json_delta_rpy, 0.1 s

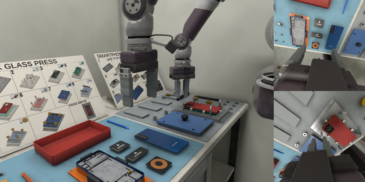R 441 -43 87, 0 0 -100, -63 -77 0, 25. L 369 308 174, 1 0 -100, 2 -100 0, 88. Base. Camera 38 686 322, 65 -72 -25, -75 -66 -4

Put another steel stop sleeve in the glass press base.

{"right": {"position": {"x": 11.6, "y": 11.3, "z": -7.2}, "rotation": {"roll": 0.0, "pitch": 0.1, "yaw": 4.8}}}
